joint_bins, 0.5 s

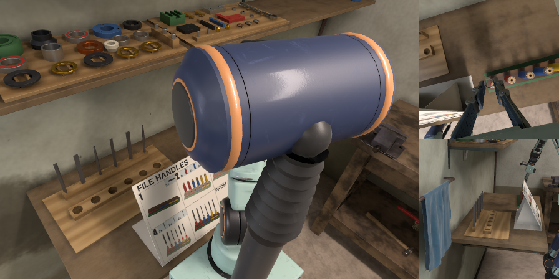R joints 38 30 -26 104 36 47 -86, 356 -409 196, 26 1 -97, 2 -100 -1, 24. Torso joints 418. Base. Camera -162 351 942, 52 -55 -65, -66 -74 9

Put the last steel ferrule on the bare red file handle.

138 137 134 132 137 118 114 0 128 128 128 128
